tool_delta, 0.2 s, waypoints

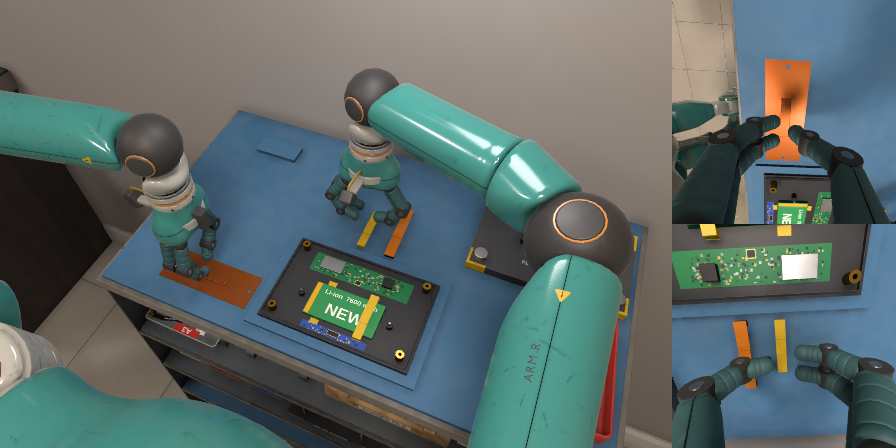R 28 654 519, -2 100 -1, -91 -1 41, 20, tips 0 -19 130, 12 18 130, -12 18 130. L -223 639 433, 1 100 1, 41 -1 91, 8, tips 0 13 146, 12 -12 147, -12 -12 146. Base. Camera 700, -3 79 61, 100 4 0

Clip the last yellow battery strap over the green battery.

R500500501500500500500t500500500i500500500m500500500 L500500500500500500499i500501499m500500500 B500500500
